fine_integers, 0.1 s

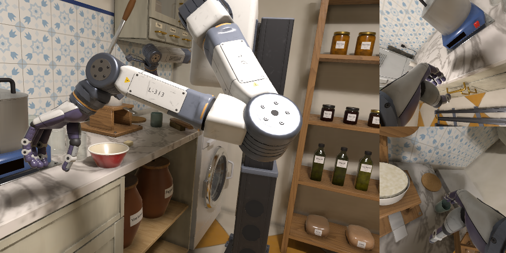R 459 -362 1070, 0 0 -100, 42 -91 0, 96, tips 15 -12 123, 21 106 124, 4 106 125, -13 107 122, -28 104 102. L 317 451 1000, 0 20 -98, -99 -11 -3, 36, tips 15 -21 124, 21 -72 126, 4 -72 125, -12 -73 122, -27 -75 110. Camera -76 907 1216, 22 -95 -21, -97 -24 7
45885,-36218,106966,-30674,-6757,19,9600,1500,-1208,12305,2109,10570,12422,398,10639,12530,-1251,10678,12159,-2813,10443,10218,31675,45100,100033,-22251,19839,1965,3607,1522,-2118,12436,2095,-7247,12554,408,-7203,12536,-1246,-7298,12170,-2718,-7541,10957

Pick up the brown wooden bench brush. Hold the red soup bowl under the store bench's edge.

45879,-36233,106948,-30669,-6766,16,9600,1492,-1200,12307,2112,10562,12425,393,10631,12533,-1256,10666,12164,-2815,10434,10224,32982,45692,99380,-22174,18368,2761,3614,1514,-2122,12439,2093,-7253,12551,409,-7196,12539,-1247,-7291,12172,-2710,-7525,10957
